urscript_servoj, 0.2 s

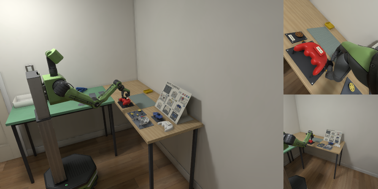R joints 46 -8 78 -87 -10, 680 -69 99, 0 0 -100, 97 24 0, 9, tips 18 30 106, 18 63 108, 6 43 69, -10 41 60. Torso joints 657. Base. Camera -112 -1739 892, 47 80 -38, 85 -52 -4
servoj([0.7951, -0.1450, 1.3639, -1.5256, -0.1716])
rq_move(232)
set_thumb([0.018, 0.030, 0.106])
set_index([0.018, 0.063, 0.108])
set_middle([0.006, 0.043, 0.069])
set_ring([-0.010, 0.041, 0.060])
set_torso([0.657])
set_base([0.000, 0.000, 0.0000])

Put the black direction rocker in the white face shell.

servoj([0.7957, -0.1443, 1.3612, -1.5237, -0.1704])
rq_move(241)
set_thumb([0.018, 0.031, 0.105])
set_index([0.018, 0.060, 0.107])
set_base([0.001, 0.000, -0.0061])
